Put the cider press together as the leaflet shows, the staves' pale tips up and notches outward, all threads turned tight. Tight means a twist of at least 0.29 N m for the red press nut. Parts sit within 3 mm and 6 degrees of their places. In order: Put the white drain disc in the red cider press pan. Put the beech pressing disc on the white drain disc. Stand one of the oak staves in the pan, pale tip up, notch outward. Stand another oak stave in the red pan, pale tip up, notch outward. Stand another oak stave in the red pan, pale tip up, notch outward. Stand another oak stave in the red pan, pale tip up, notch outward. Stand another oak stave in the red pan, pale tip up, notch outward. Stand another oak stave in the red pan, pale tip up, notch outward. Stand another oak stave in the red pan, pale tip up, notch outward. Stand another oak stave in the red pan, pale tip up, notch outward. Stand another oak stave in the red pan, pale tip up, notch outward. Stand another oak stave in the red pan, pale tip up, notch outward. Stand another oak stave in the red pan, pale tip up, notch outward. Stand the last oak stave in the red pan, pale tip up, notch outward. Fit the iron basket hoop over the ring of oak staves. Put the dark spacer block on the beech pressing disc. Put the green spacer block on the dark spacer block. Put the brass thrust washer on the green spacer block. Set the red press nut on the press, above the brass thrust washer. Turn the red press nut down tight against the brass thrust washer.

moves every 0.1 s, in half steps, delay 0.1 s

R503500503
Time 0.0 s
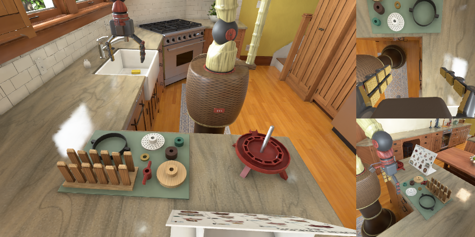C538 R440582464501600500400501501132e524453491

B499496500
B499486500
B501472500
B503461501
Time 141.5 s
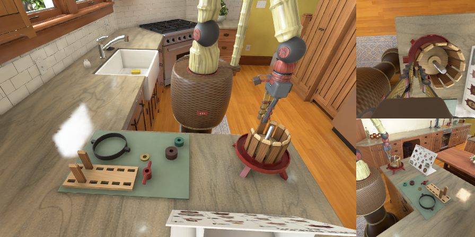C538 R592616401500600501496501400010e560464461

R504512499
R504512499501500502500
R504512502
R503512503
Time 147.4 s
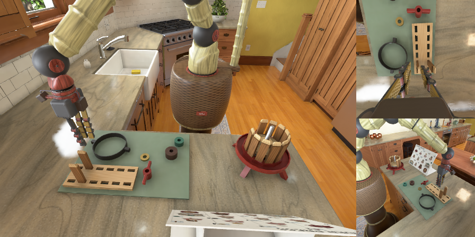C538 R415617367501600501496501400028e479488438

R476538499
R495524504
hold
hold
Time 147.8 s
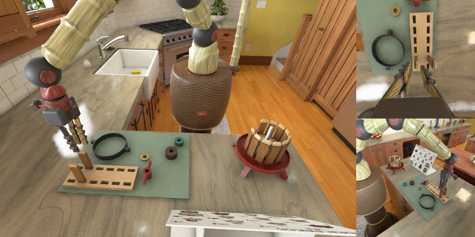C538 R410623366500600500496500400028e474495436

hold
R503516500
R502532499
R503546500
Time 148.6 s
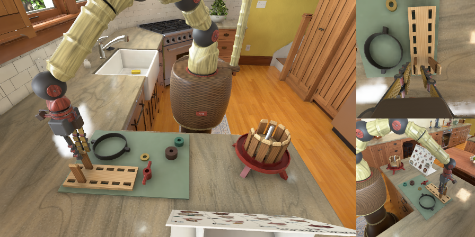C538 R410634365500600500496500400028e472501433

hold
hold
hold
R501500502
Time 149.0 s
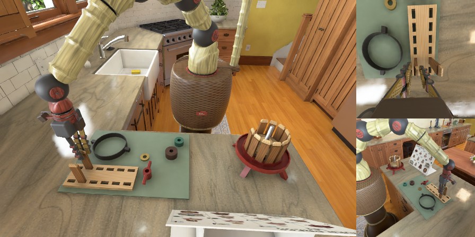C538 R410635366499600500496500400018e471502433

hold
hold
hold
hold
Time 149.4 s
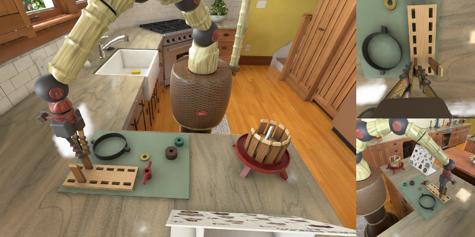C538 R410635366500600500496500400010e471502433

R503496503
R503480503
R503456503
R501426504
R505408506
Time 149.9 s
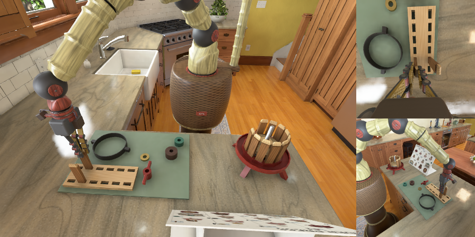C538 R410631365499600500496500400010e472500434

R512400506
R529406507
R565430514502498499500
R602458520502496499500
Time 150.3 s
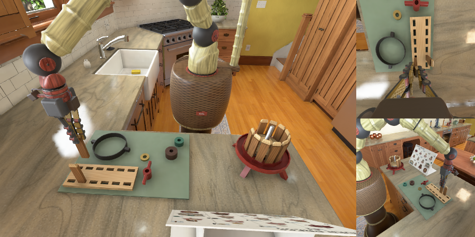C538 R413612366499600499496499400010e478488439

R625482527502494499500
R634490528500492497500
R635494529500488497500
R636496528502486499500
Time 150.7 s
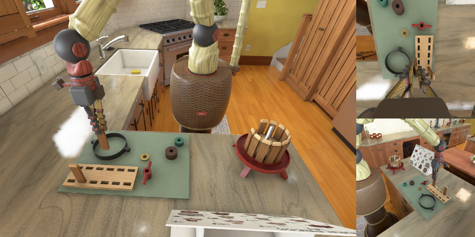C538 R435606370499600500499500400010e492476444

R636496528502486499500
R636496528500486497500
R636496528500486497500
R636496528500486497500
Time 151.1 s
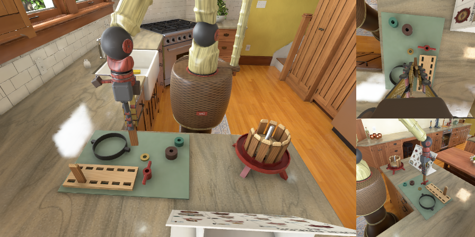C538 R463606376499600500509500400010e507467451

R636496528500486497500
R636496528500486497500
R636496528502486499500
R638496527502486499500
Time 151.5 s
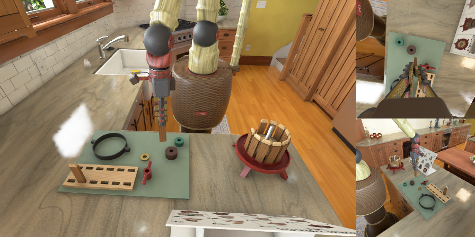C538 R490605381499600500519500402010e520462458

R638496527500486497500
R638498527502486496500
R638496530502486496500
R639496528500486497500
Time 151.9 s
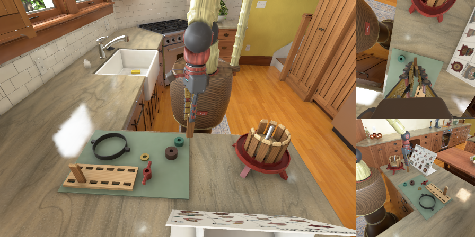C538 R517604386498600500528500404010e531458464

R639496528500486497500
R639496528500486497500
R639496528500486497500
R639498528502486496500
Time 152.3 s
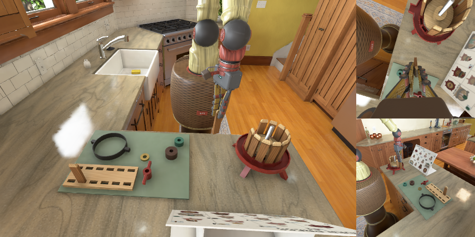C538 R544603392498600500538501407010e539457469

R639502528502488496500
R635512527502492496500
R617538523500494497500
R592562518
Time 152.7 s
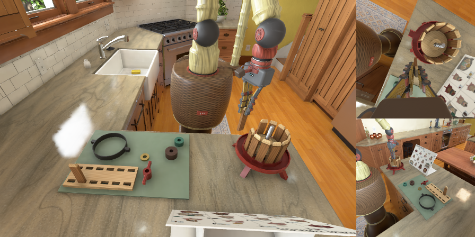C538 R571603397498600500545501411010e547457470

R554568510
R523556507
R505532503
hold
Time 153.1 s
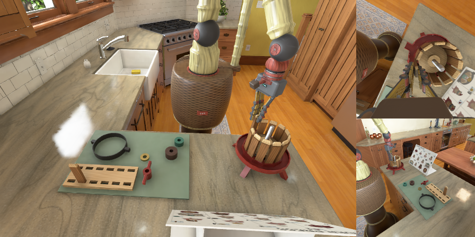C538 R583615399499600501546501411010e555462462

hold
hold
hold
hold
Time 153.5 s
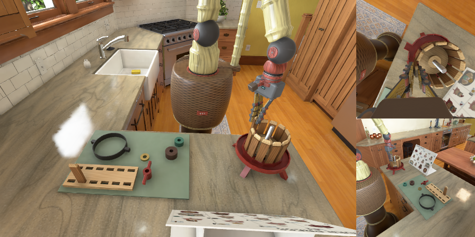C538 R583616399500600500546500411010e555463461

R506504501
R507508499500500503500
R508510501
R508510501
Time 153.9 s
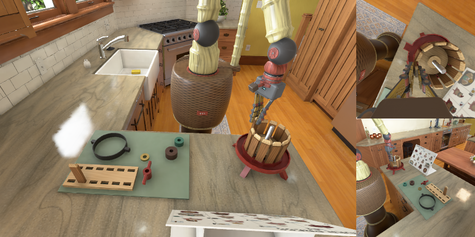C538 R584617399499600500546501411010e556463460

R506510501498498501500
R503512503
R503514503
R503514503
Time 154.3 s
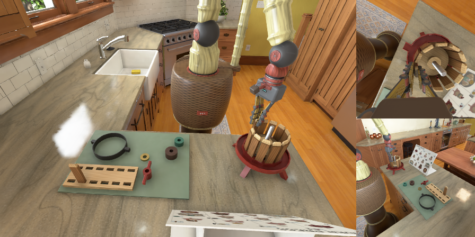C538 R584619399498600500547501412010e557464459

R504514502
R504512502
R504512502
R503512503
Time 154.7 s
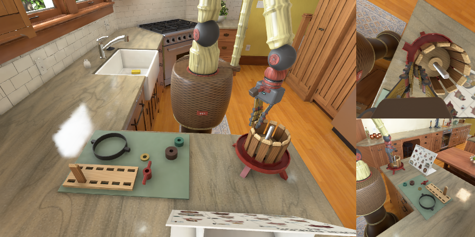C538 R584622398498600500547501412010e558466457

R503502503
hold
hold
hold
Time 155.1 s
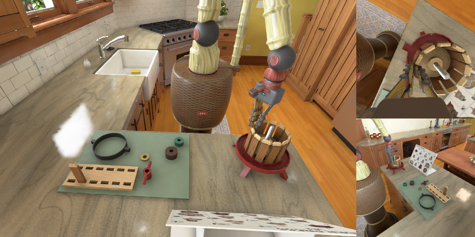C538 R584622398498600500547501412010e558466457

hold
hold
R503502503498500501514
hold
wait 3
